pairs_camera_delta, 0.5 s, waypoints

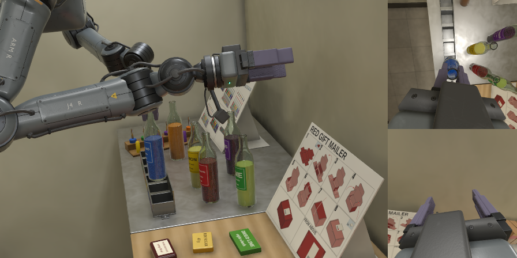R 173 -128 1091, 99 -13 -1, -3 -16 -99, 94. L -134 -43 1723, 11 77 63, 99 -6 -9, 25. Base. Camera 788, -9 -94 -32

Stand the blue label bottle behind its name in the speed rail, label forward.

R: position x=+0 y=+0 z=+0 | L: position x=+5 y=+56 z=+19 rotation rx=+0.2 ry=+0.0 rz=+0.1 grip=-25
